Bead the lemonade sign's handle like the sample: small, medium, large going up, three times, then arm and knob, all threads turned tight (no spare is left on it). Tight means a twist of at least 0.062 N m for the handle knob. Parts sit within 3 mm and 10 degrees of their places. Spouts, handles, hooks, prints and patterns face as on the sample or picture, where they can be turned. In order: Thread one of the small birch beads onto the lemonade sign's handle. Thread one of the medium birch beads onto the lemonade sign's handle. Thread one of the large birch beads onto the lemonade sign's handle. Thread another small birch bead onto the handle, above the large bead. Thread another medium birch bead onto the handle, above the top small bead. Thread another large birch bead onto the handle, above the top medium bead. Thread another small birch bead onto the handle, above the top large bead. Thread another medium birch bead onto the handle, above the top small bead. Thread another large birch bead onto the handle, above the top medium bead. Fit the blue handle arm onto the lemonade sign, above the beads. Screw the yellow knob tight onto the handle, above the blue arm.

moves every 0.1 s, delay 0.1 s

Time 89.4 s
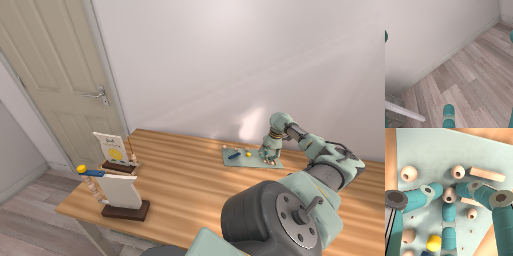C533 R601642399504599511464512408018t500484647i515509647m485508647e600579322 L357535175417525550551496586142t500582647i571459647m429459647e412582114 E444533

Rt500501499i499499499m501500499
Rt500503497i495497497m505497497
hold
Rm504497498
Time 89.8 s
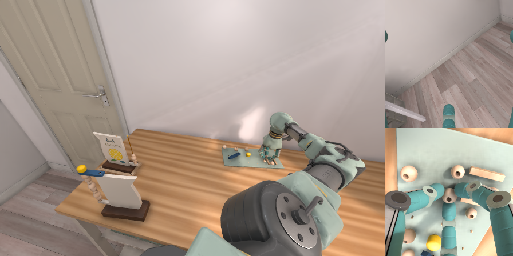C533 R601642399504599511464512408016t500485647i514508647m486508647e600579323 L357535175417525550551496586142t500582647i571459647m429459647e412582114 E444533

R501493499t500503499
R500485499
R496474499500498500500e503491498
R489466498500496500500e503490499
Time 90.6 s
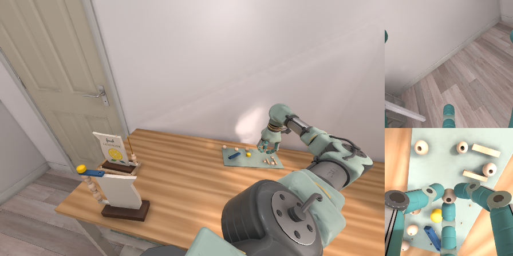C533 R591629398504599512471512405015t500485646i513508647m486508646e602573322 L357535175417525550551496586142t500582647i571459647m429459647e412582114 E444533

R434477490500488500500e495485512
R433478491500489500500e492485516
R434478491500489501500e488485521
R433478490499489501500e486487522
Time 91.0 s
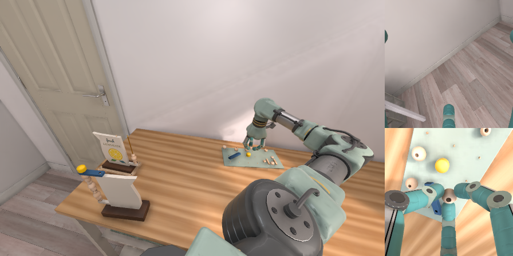C533 R569622395503599513484513402015t500485646i513508647m486508646e600568327 L357535175417525550551496586142t500582647i571459647m429459647e412582114 E444533

R434478490499488501500
R434478490500488500500
R434478490500488500500
R433478490500488500500
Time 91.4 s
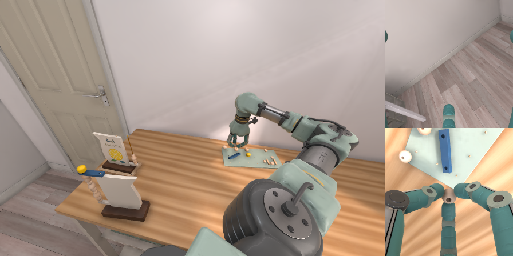C533 R549616392501599512496512401015t500485646i513508647m486508646e595565333 L357535175417525550551496586142t500582647i571459647m429459647e412582114 E444533

R433478490499488501500
R433478490500489501500
R434478491500489500500
R434478490500489500500
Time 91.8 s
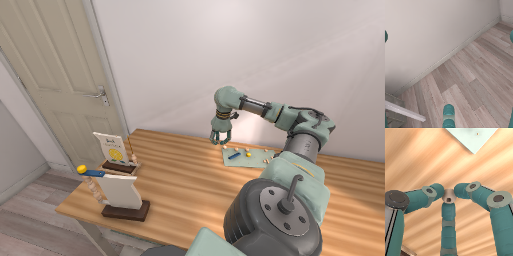C533 R527609389499599512509512401015t500485646i513508647m486508646e586560343 L357535175417525550551496586142t500582647i571459647m429459647e412582114 E444533

R434478491500488500500
R434477491500488501500
R434477491500488501500
R434477490500489501500
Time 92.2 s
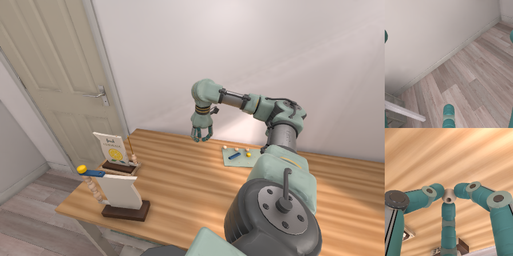C533 R505602386498599512522512403015t500485646i513508647m486508646e571556354 L357535175417525550551496586142t500582647i571459647m429459647e412582114 E444533

R434478490500489500500
R434478490500489500500e440483519
R433478490500488500500
R434477491500488501500
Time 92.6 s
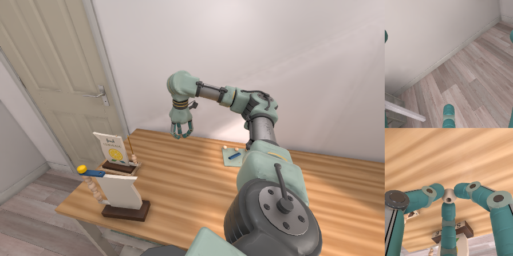C533 R480594383496599511536512408015t500485646i513508647m486508646e547551363 L357535175417525550551496586142t500582647i571459647m429459647e412582114 E444533

R434477491500488501500
R434477491500489501500
R434478490501489500500
R434479490501489500500
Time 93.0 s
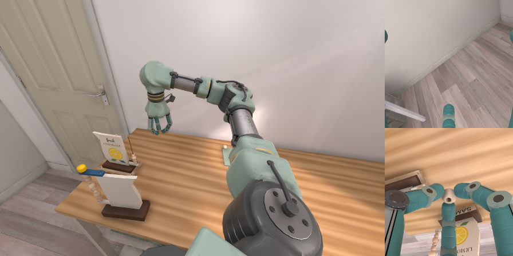C533 R457586380494599510548512413015t500485646i513508647m486508646e526545365 L358534175417525550551496586142t500582647i571459647m429459647e412581114 E444533

R435482490501489500500
R439486491500489501500
R450495493500491501500
R464502495500494501500
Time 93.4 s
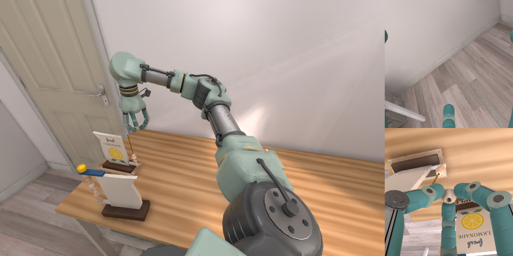C533 R436581377493599510559512420015t500485646i513508647m486508646e506541362 L358535175417525550551496586142t500582647i571459647m429459647e413581114 E444533

R480506497
R492506498
R499504500
hold
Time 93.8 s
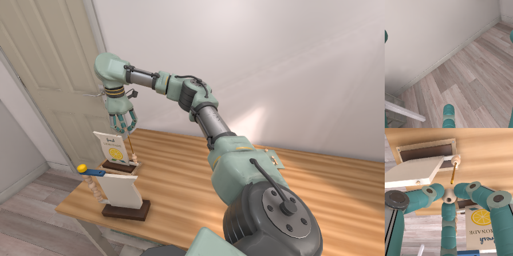C533 R429583376492599509562512422015t500485646i513508647m486508646e501542361 L358535175417525550551496586142t500582647i571459647m429459647e413582114 E444533

hold
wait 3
R502499500
R503499500
hold
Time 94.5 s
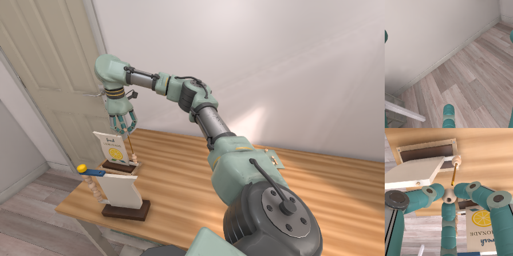C533 R429583376492599510562513422015t500485646i513508647m486508646e501543361 L358535175417525550551496586142t500582647i571459647m429459647e413582114 E444533

hold
hold
R502503501
R503507502
R503510502500500499500
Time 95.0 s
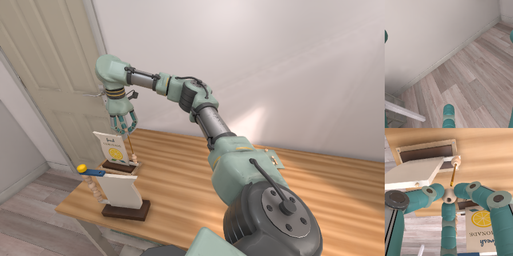C533 R429584376492599510562513422015t500485646i513508647m486508646e501543362 L358535175417525550551496586142t500582647i571459647m429459647e413582114 E444533

R502510501
R501509500
R501509500
R501513500
